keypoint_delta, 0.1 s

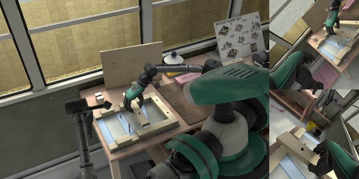R -44 845 948, 2 100 -1, -91 2 -42, 32, tips 15 22 124, 21 69 126, 4 69 125, -12 69 121, -27 68 109. L -224 728 713, 0 100 -4, 16 -4 -99, 80, tips 15 1 125, 21 -94 125, 4 -95 126, -13 -95 121, -28 -95 107. Base. Camera 950, -3 60 80, 100 6 0

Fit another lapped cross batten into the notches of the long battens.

R453503483484501496512501507t501534488i500480494m500490497r500497499l501498500 L500500500501500499501500499t500501500i500500500m500500500r500500500l500499500 B500500500
